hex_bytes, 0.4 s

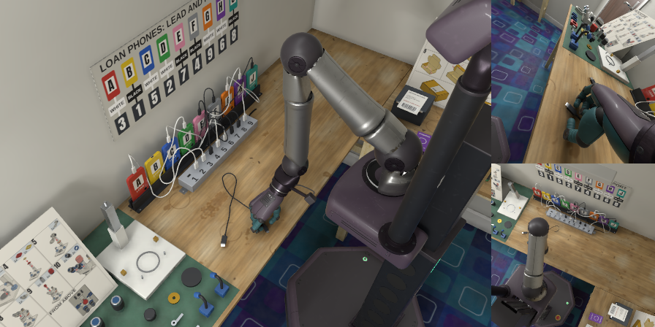R 64 1169 737, 1 100 0, -79 0 -61, 13, tips 17 27 106, 17 67 107, 7 43 74, -10 41 66, -22 39 59. Base. Camera 1168, 0 76 65, 100 0 0

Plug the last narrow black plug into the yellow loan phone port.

7F980B7FE8067F189ADBC800800800800800800800800800800800800800800800800800800
